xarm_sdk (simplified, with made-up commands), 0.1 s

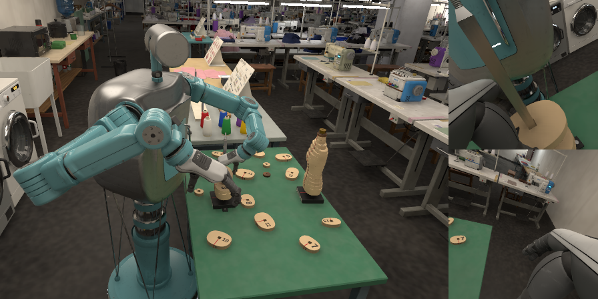R 418 -401 423, 0 31 -95, 100 0 0, 96, tips 15 -11 123, 21 103 125, 4 104 125. L 304 122 155, -15 28 -95, 88 48 0, 66, tips 15 -8 125, 21 -90 126, 4 -89 125. Base. Camera 607 -1004 866, -24 86 -46, 96 29 4
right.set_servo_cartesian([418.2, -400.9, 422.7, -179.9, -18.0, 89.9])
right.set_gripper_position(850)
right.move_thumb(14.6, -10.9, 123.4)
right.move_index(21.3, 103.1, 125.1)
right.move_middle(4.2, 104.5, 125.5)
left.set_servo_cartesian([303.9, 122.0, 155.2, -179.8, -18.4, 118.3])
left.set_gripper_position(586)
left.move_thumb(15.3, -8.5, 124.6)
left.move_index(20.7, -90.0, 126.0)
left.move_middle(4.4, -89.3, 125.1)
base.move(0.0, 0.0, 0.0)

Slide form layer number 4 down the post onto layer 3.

right.set_servo_cartesian([418.1, -400.7, 422.8, -179.9, -18.0, 89.9])
right.move_thumb(14.7, -11.5, 123.7)
right.move_index(21.3, 104.6, 124.9)
right.move_middle(4.3, 104.6, 125.5)
left.set_servo_cartesian([303.9, 122.0, 124.2, -180.0, -18.3, 118.4])
left.set_gripper_position(457)
left.move_thumb(18.1, -40.6, 119.5)
left.move_index(20.3, -70.2, 125.1)
left.move_middle(4.7, -77.3, 124.0)
base.move(-0.3, 0.2, 0.0)
